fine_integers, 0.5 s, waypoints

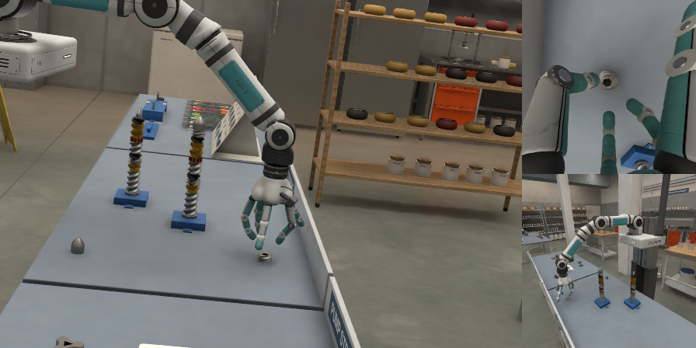R 731 22 67, 0 0 -100, -92 38 0, 50, tips 0 -33 146, 108 -35 133, 19 27 147, -20 27 147, -113 -36 129. Base. Camera 824 -1738 677, -7 97 -25, 99 10 13
73135,2201,6715,17476,-26079,11,5000,0,-3287,14646,10845,-3488,13328,1928,2686,14678,-1959,2663,14693,-11252,-3647,12916,0,0,0

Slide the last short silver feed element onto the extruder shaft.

73278,2173,6098,17469,-26068,15,5033,0,-3222,14638,11237,-3610,12939,1945,2713,14689,-1897,2619,14706,-11196,-3684,12931,5,9,1
